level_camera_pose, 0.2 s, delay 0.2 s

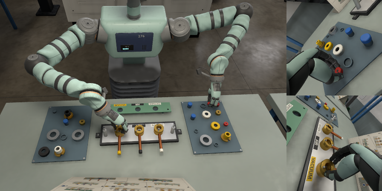R -86 715 440, 0 100 1, 89 0 -45, 27, tips 13 20 105, 20 59 105, 5 59 105. L 347 746 608, 0 100 0, -6 0 100, 13, tips 13 -25 104, 20 -51 105, 5 -50 105. Base. Camera 771, 2 75 66, 100 -2 0
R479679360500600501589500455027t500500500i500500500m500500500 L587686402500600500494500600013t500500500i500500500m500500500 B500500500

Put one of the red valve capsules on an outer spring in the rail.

R476669359500600501591500458039t500493500i500507500m500507500 L586675402501600501487499599000t500489497i499505498m500505498
